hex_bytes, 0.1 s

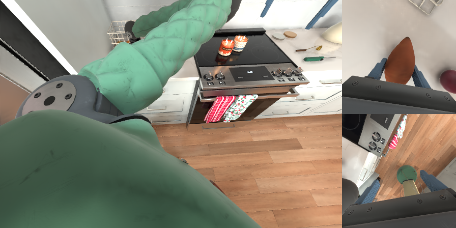R 330 141 404, 0 100 0, 75 0 -66, 110. L -233 528 805, -3 98 20, 94 -5 35, 65. Camera 1489, 0 86 51, 100 1 0

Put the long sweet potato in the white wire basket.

7FB8057FD80080080000085780472881A81D86E765
